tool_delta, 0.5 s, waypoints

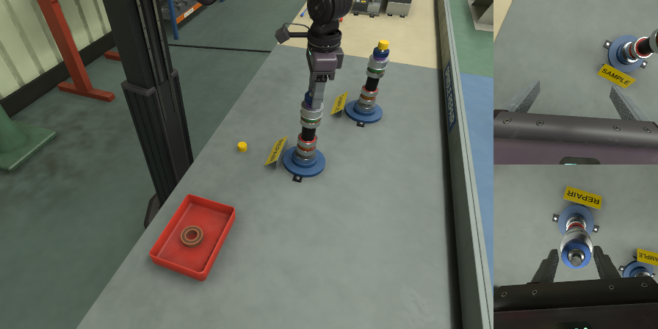R 155 433 658, 0 100 0, 2 0 100, 54. L 274 456 1054, 34 94 1, 2 0 -100, 110. Base. Camera 1477, -1 71 70, 100 1 0

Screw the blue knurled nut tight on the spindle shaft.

R500501499500500376500 L500500500 B500500500
